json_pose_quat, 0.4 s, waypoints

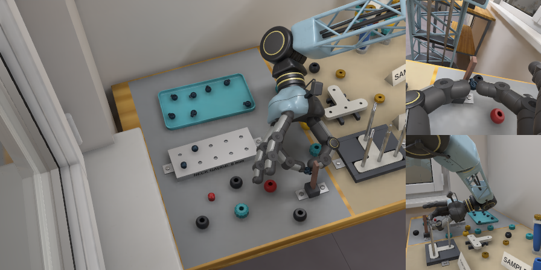R 501 207 847, -94 10 -31, 1 96 29, 7, tips 0 -17 158, 30 94 177, 0 14 161, -30 95 176. Base. Camera -47 462 1715, 62 -6 -78, -19 -98 -8
{"arm": {"position": [0.501, 0.207, 0.847], "rotation": [0.573, 0.083, -0.806, -0.121], "gripper": 0.007, "thumb": [0.000, -0.017, 0.158], "index": [0.030, 0.094, 0.177], "middle": [0.000, 0.014, 0.161], "ring": [-0.030, 0.095, 0.176]}, "base": [0.000, 0.000, 0.000]}

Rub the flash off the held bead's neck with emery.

{"arm": {"position": [0.499, 0.205, 0.876], "gripper": 0.000, "thumb": [0.000, -0.007, 0.152], "middle": [0.000, -0.003, 0.151]}}
